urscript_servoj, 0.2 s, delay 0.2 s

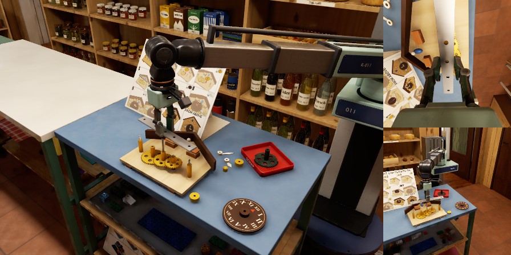R joints 33 98 193 193 0 -99 -114, 755 -452 151, 0 0 -100, 99 -15 0, 28. Torso joints 584. Base. Camera 1303 66 621, -67 -52 -53, -61 79 0
servoj([0.5707, 1.7183, 0.193, 0.193, 0.0007, -1.7214, -1.9949])
rq_move(182)
set_torso([0.584])
set_base([0.000, 0.000, 0.0000])

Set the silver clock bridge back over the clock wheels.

servoj([0.5770, 1.7029, 0.196, 0.196, 0.0000, -1.7031, -2.1412])
rq_move(208)
